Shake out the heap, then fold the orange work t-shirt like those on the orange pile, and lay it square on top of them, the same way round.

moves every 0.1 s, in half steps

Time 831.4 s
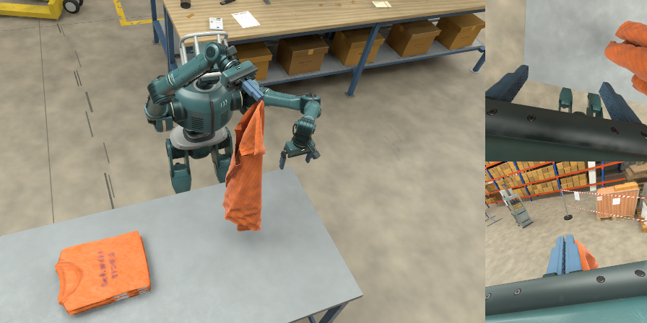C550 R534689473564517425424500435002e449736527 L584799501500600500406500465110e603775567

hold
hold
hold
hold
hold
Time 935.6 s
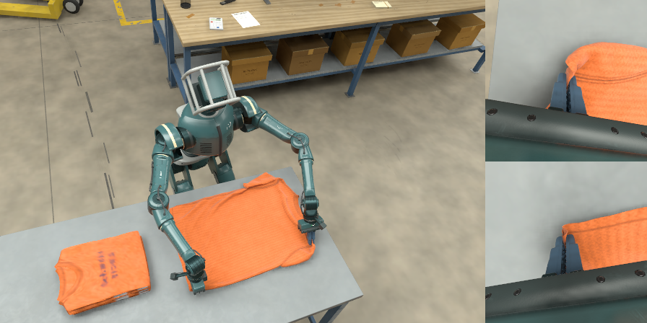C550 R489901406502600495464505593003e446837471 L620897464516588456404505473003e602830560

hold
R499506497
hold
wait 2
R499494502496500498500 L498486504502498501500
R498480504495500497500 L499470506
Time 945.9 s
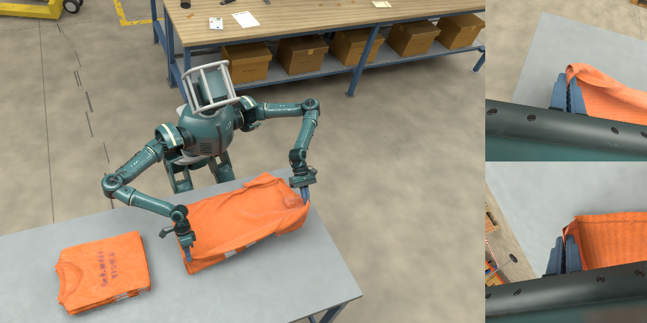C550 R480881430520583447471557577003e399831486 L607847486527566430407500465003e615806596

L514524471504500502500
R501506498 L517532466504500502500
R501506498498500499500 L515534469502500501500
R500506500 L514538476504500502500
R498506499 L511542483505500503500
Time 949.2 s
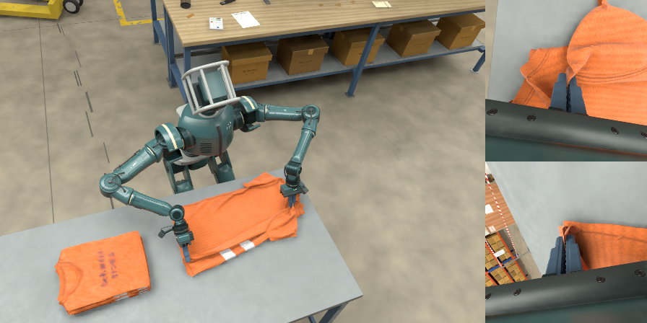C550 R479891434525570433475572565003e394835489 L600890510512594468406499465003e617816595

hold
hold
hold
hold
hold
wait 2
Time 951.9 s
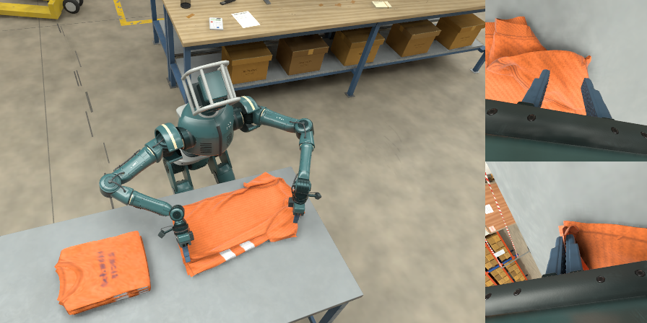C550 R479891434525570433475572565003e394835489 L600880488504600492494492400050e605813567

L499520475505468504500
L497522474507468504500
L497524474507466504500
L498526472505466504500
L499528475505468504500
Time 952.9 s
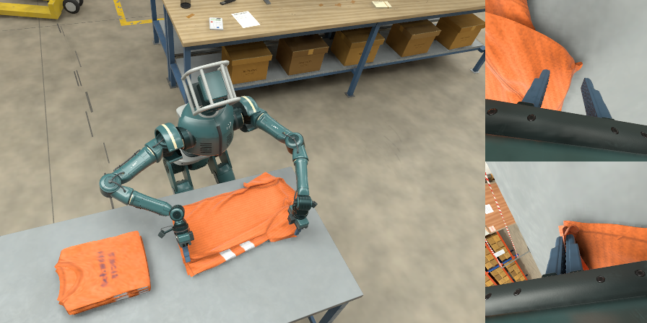C550 R479891434525570433475572565003e394835489 L599889478500600500536500407050e594822552

L500500500
hold
L502502501
L502516496
L504532493
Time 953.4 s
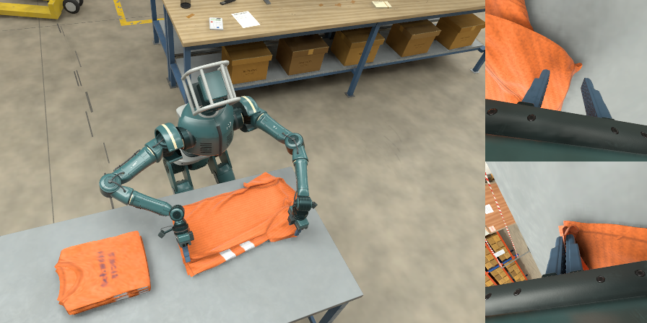C550 R479891434525570433475572565003e394835489 L599890478500600500536500407050e594823552

L503542490
L505538489
L503524495
L501508498
hold
hold
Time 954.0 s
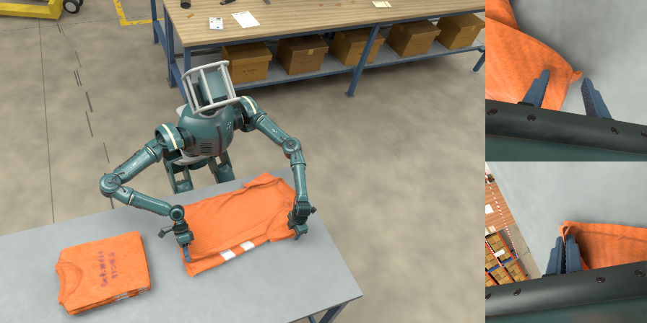C550 R479891434525570433475572565003e394835489 L600898476500600500536500407050e592828549

L500502500
L500506500
L500512500
L500512500
L500512500
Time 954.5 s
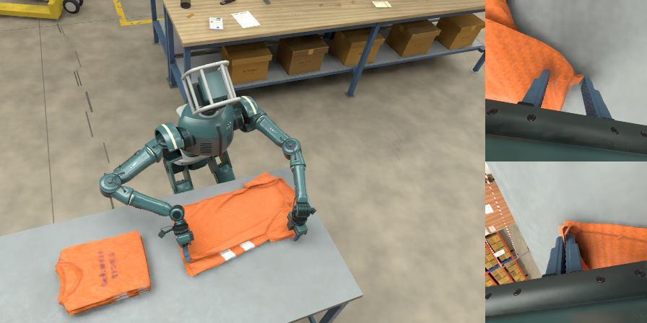C550 R479891434525570433475572565003e394835489 L600900476500600500535500407050e591829549

L500512500
L500512500
L500512500
L500514500
L500500500
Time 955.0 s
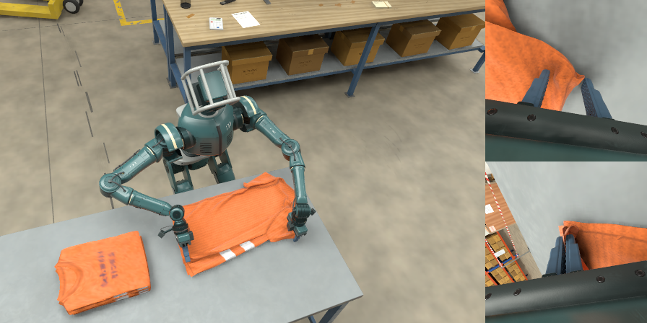C550 R479891434525570433475572565003e394835489 L600901476500600500536500407050e591830548

hold
hold
hold
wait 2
L500502500500500500492
hold
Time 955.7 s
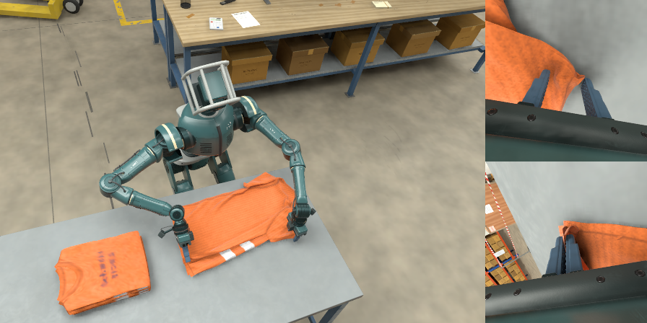C550 R479891434525570433475572565003e394835489 L600901476500600501535501407045e591830549

hold
hold
L501504498498500499490
hold
hold
L500506500
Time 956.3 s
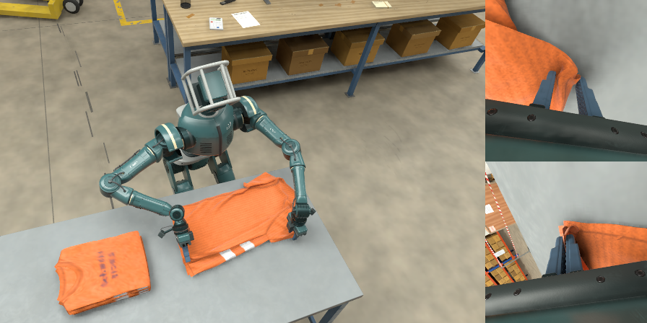C550 R479891434525570433475572565003e394835489 L600901476500600500535500407032e591830549

L500506500500500500490
L500506500500500500490
hold
hold
L503506499500500500492
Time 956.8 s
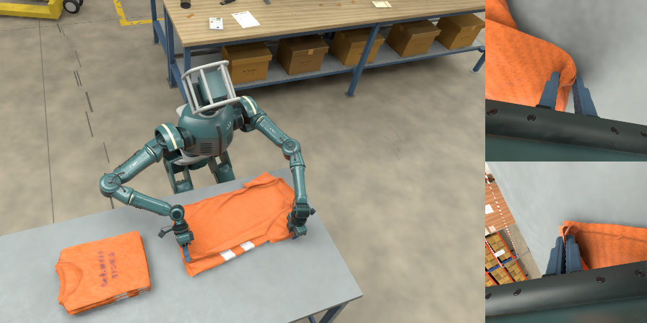C550 R479891434525570433475572565003e394835489 L600901476500600500536500407018e591830549

hold
L500506500
hold
L500506500500500500493
hold
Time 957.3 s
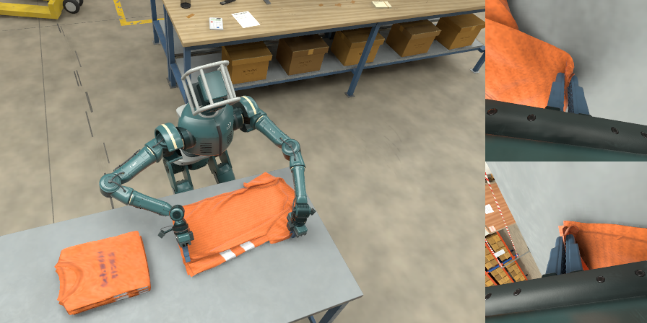C550 R479891434525570433475572565003e394835489 L600901476500600500536500407007e591830549

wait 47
L500508500
hold
hold
L500506500
hold
hold
hold
hold
hold
hold
hold
R502494496504500502500 L502488496496500498500
R503488495507500504500 L504470493492500498500
R504486493510500503500 L505458489488502497495
R502486492510500503500 L503454488489502495500
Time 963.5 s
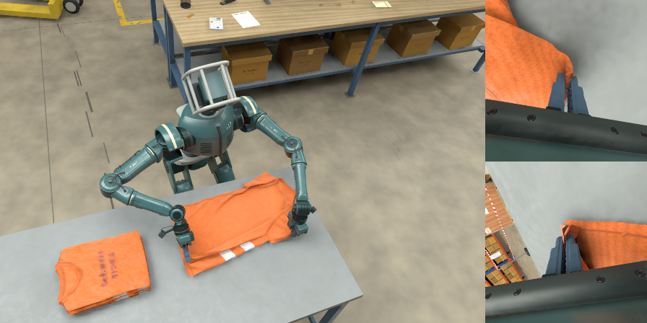C550 R479890433524572435474569568003e395834489 L600897475501600497535497407006e593827551

R503486490509500504500 L504454487491500496500
R504486491509500504500 L505456485490500497500
R505486489512500503500 L506458483488500497500
R504486487513500504500 L506458478487500496500
R505486485513500504500 L505458476487500496500
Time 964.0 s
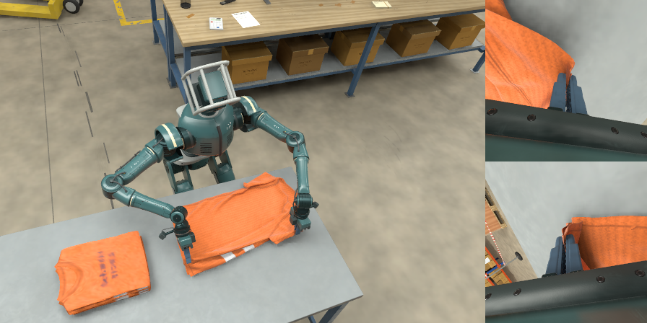C550 R480886430521580444472560575003e398833486 L602885471505599486534485407004e595820553

R505486485513500506500 L506460474487500496500
R505486485511500505500 L507462472487500494500
R506488483512500503500 L508462470487500494500
R506492483513500504500 L508462470487500496500
R506494483513500506500 L510464471487500496500
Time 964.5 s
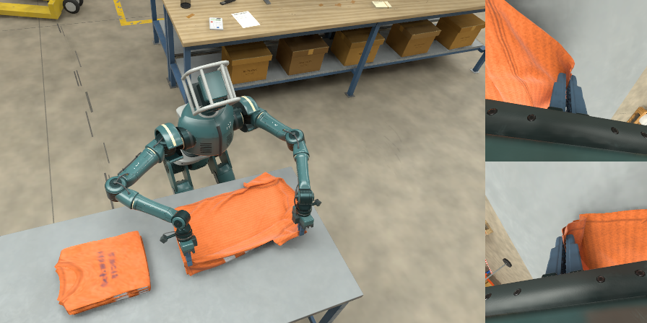C550 R482882426518587453470550581003e403831483 L604874464510596474534473410004e593817552

R507494481513500506500 L508464470487500496500
R507496481512500503500 L506462470487500494500
R507498481512500503500 L509462469487500494500
R507498481511500505500 L509466467487500496500
R508498479511500505500 L511466468488500497500
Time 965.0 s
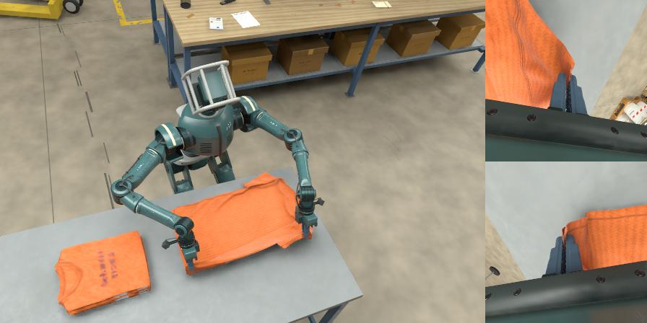C550 R483881421514592463467539586003e410830478 L606865456514592463532461414004e590815550

R508500479509500504500 L508468470489500495500
R504500487505500503500 L505480480
hold
hold
L500500500
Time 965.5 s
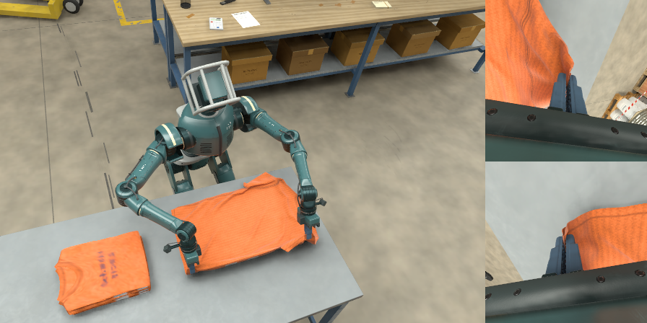C550 R485881418512594467466535588003e415830477 L607860451516590459531456416004e588814548

hold
hold
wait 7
R499500502 L499498502
R496500507496500498500 L494492517497500501500
R494500513493500496500 L486484533496500500500
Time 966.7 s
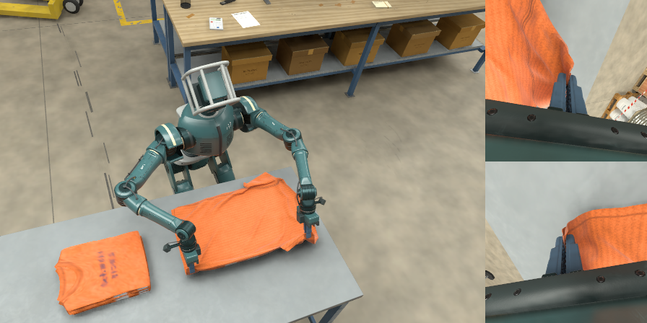C550 R484881419513593466467537587003e414830477 L606860454516589458531455416004e589813550

R493498514491500496500 L483480545
R493498514489500495500 L480484546498500499500e535462552
R494500513489500495500 L480492546496500500500
R494500513489500495500 L480494546
R494500513489500495500 L482498547496500500500
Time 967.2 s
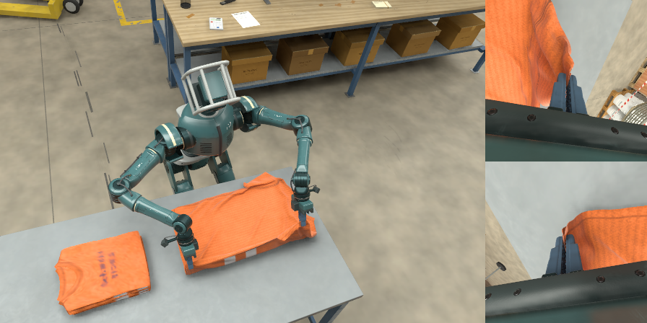C550 R483881422517588457469547583003e407831480 L601856465516588455531452418004e599805563

R495502511488500497500 L480502546496500498500
R494504508490500497500 L478510545495500497500
R494506508491500496500 L479516543495500497500
R494508508491500496500 L482518542494500499500
R496510507491500496500 L483520540494500499500
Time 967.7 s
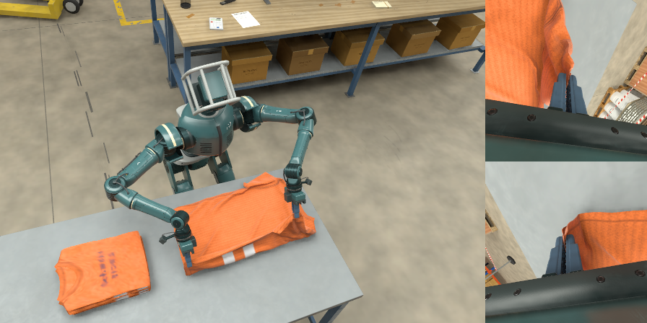C550 R481882425520584449471555578003e402832484 L596860477518585450530447421004e605801574

R496512507492500498500 L481522540
R497512505492500498500 L481526540496500498500
R497510505491500496500 L482526538495500497500e509496527
R497510505491500496500 L482526538493500496500e509496527
R497510505490500497500 L482526538494500499500
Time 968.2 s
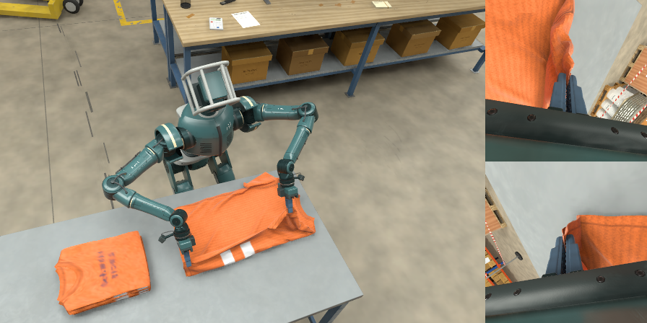C550 R480885426522579443472562574003e399833486 L591866487520581445529442424004e609801582

R498510504490500497500 L484528537494500499500
R497512505491500496500 L483532534495500497500
R496512505491500496500 L482532533495500497500
R496512503493500496500 L483534534495500497500
R498512504492500498500 L486534533493500496500
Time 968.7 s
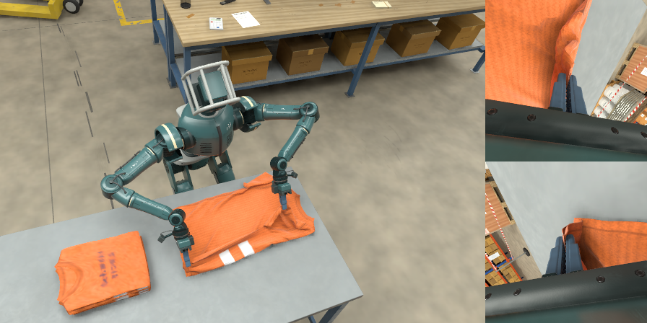C550 R480888427525573437474568569003e397835487 L586874496522578441527437427004e612805587

R498512504490500497500 L484534532493500496500
R499514502491500496500 L484534532492500498500e509522509
R497516501491500496500 L485536531494500499500e508522506
R497516501493500496500 L486538529495500497500
R497516501492500498500 L486538529495500497500e513544506
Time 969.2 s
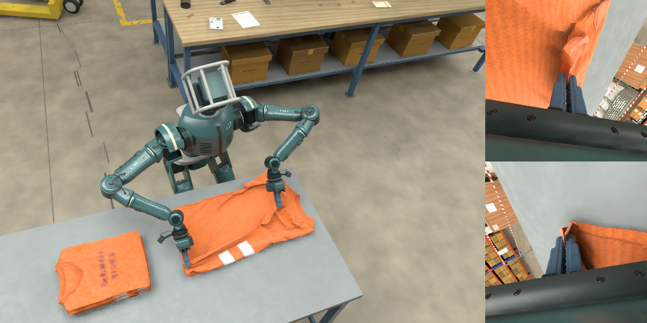C550 R479892428527567431477574563003e395836489 L582884504524573436526432431004e614811589

R500516500490500497500 L484536528492500498500e514554511
R502518501491500496500 L486538529492500498500e511554510
R500516500493500496500 L488536525495500497500e508540506
R500510500 L493522514496500498500e504522502
L497508505
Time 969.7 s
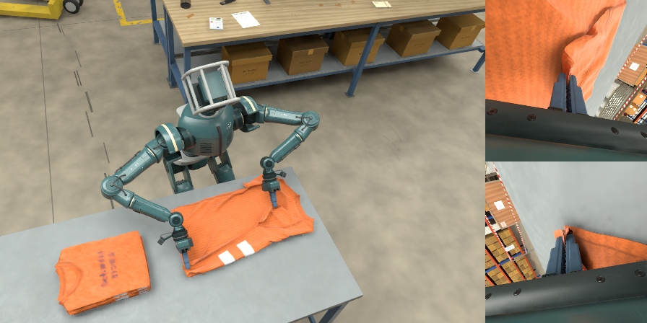C550 R479896428528563427478578559003e395838489 L580892509525570433525428435004e617822591

R500500500
L500500500
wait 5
L498502499
R498502504498500499500 L491508496496500498500
R496502507496500498500 L485516490495500497500
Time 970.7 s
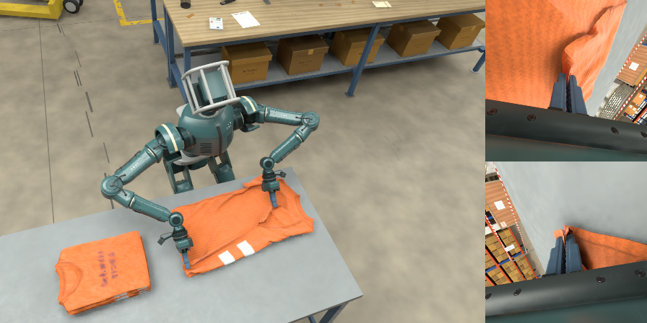C550 R479896428528562427478578558003e395838489 L579893509525569432524428435004e617823590

R496504509496500500500 L481520489495500497500
R496504507496500500500 L483518489494500499500
L487512494
R499502502 L495504497498500499500
hold
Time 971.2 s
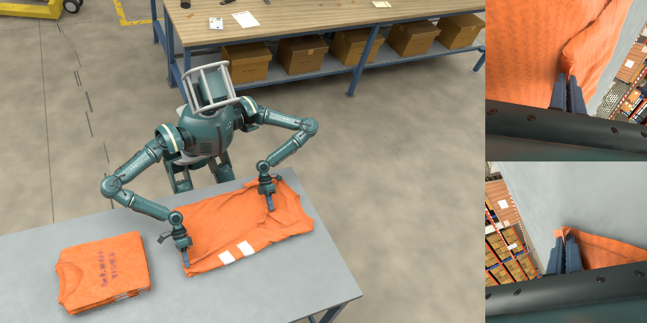C550 R478897429528560425478580556003e394838490 L576896507526566430524425438004e616827585

L500500500
R500500500500500500519 L500500500500500500518
hold
hold
hold
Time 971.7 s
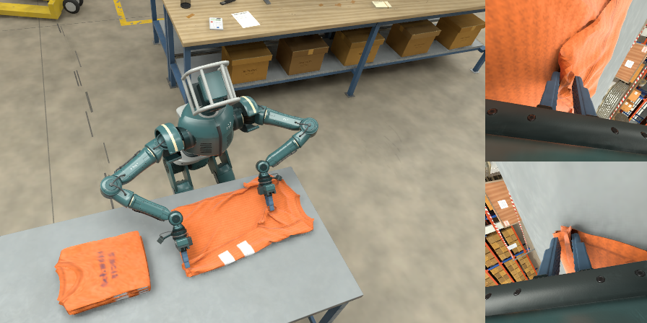C550 R478897429528560425478580556022e394838490 L576896507527566430523425438022e616827585

hold
hold
R490488524504502502500 L492490525502500501500
R482476547508502502523 L485478548505500503523e507482526
R478466558513502504500 L486466551512500503500e507464528
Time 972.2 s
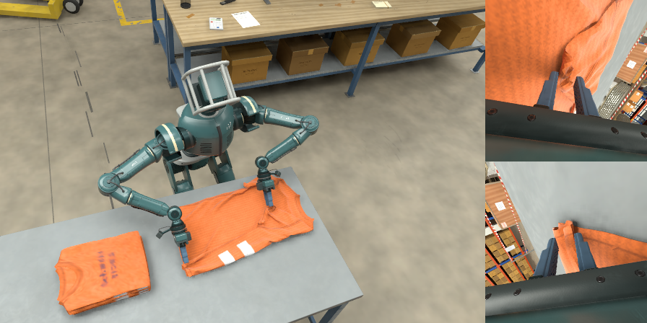C550 R476893436527563428478577560031e392837492 L574893513526568432524427436030e617826587

R481464557521500508500 L492464539517500506500e501456525
R483460554528500511500 L497462530523500507500
R484456552530500512500 L501458530525500508500
R487452549531500510500 L507452526527500509500
R489448546531500510500 L513450524526500510500
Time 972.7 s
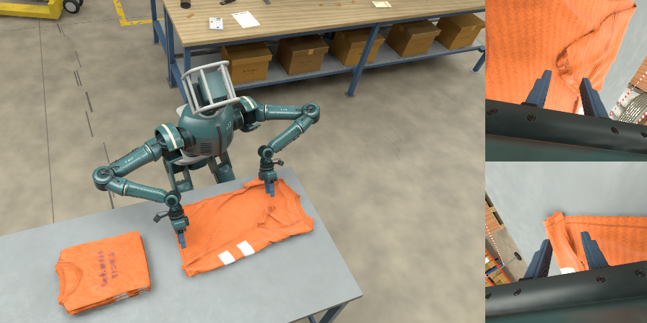C550 R472884448521579443472561574045e387833496 L573883521521581446528442424045e616813595

R489444541530500512500 L517446520524500510500
R491446536528500511500 L518448518522500509500
R496464522519500507500 L513466511515500505500
hold
hold
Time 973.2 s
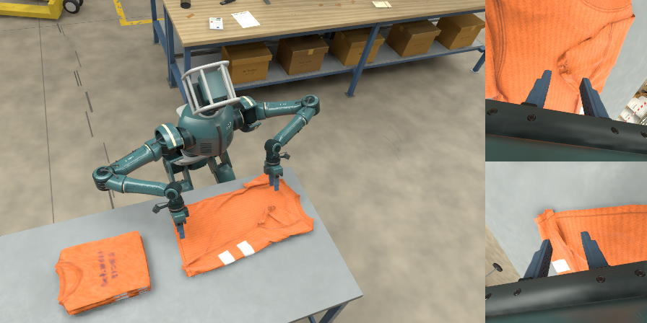C550 R470873456515590459469544584045e388830495 L577873524515590459531456416045e616807602

hold
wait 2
B496501496
B484505483
B469510466
B457515453
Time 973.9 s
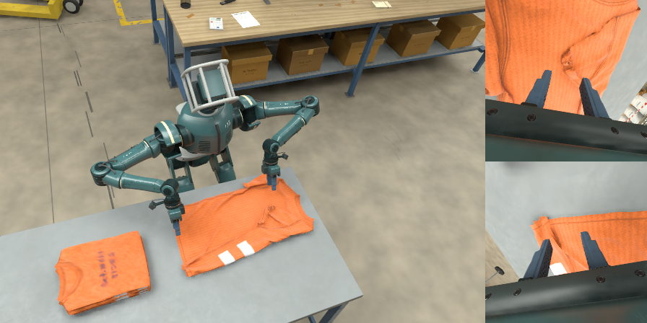C550 R462874463513590459473543586045e382830506 L572874526513590459527456414045e614807602

B452517448
B454516451
B465512462
B481506479
hold
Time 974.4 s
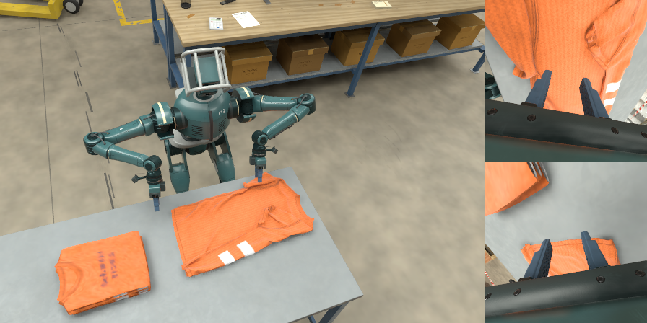C550 R439873490507590456486544589045e367830544 L557873536507590456514456411045e611807604

hold
hold
hold
hold
hold
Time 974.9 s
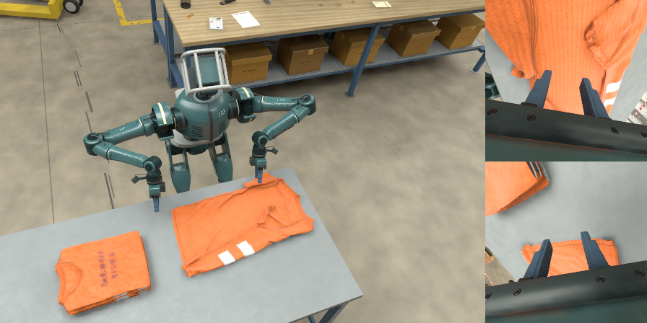C550 R440873488507590457486544589045e367830543 L558873535507590457514456411045e611807604

R518512513512494503505 L513506524512494503505
R538524527523490507500 L523512549523490507500
R548530534530488508500 L529514559530488508500
R546530534531486509500 L529514559531486509500
R544528533531486509500 L529512559532486507500
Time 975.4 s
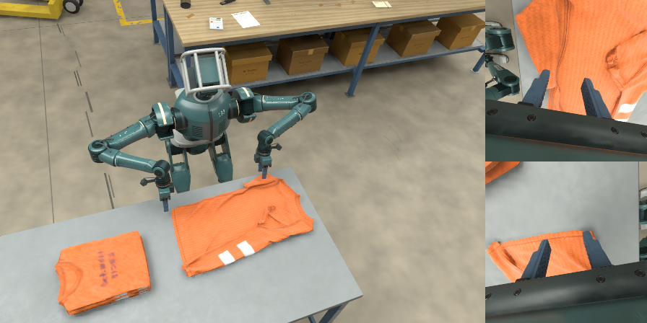C550 R449880496504598478474522594050e375831533 L564876548504597478525478406050e613809611

R546528534530486508500 L529514559530486506500
R545528535530488508500 L527514560530486508500
R540526533528488507500 L524512556528488507500
R526516519518492504500 L516506535518492504500
L507502512508498502500
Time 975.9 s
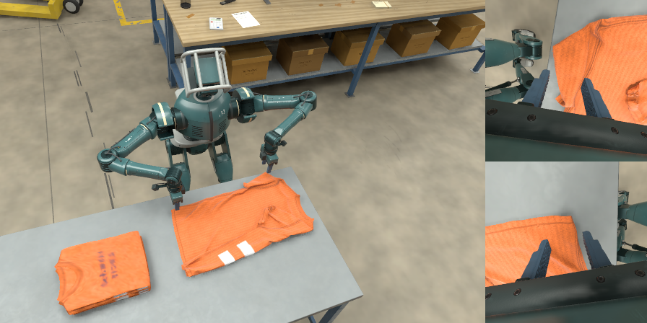C550 R459885503500600499465500594050e386833522 L569879560500600499535499406050e616813618

hold
hold
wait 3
R501500498 L501500498
hold
hold
